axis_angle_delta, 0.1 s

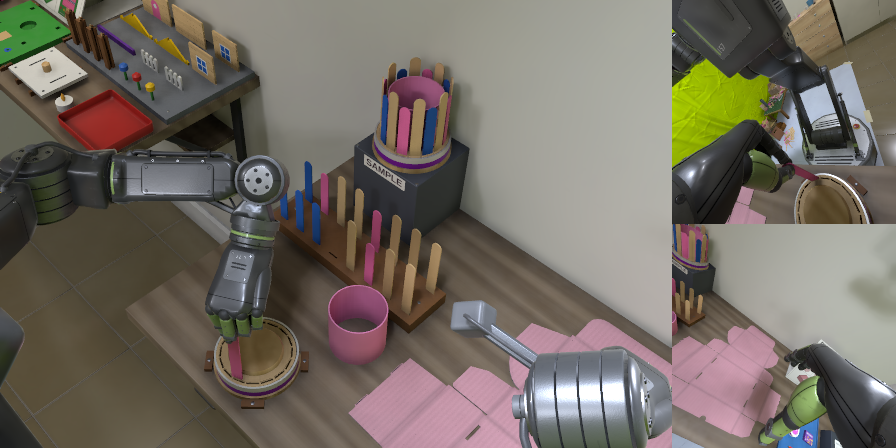R 452 -319 399, 0 0 -100, 100 0 0, 96, tips 15 -12 123, 21 106 124, 4 106 125, -13 107 122, -28 104 102. L 388 138 144, -11 -6 -99, 86 49 -12, 0, tips 15 -38 124, 17 -50 125, 6 -45 63, -10 -43 56, -22 -42 51. Base. Camera 72 -393 1015, 48 49 -73, 71 -70 0

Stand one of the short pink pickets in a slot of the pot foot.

right rotation: -0.91 -0.40 0.08 0.1
left position: 0.0 -0.1 0.1; rotation: -0.49 -0.45 -0.75 0.7; gripper: 0.0; thumb: 0.3 -1.1 -0.4; index: 0.1 0.4 -0.2; middle: 0.0 0.0 0.0; ring: 0.0 0.0 0.0; little: 0.0 0.0 0.0
base: 0.0 0.0 0.0
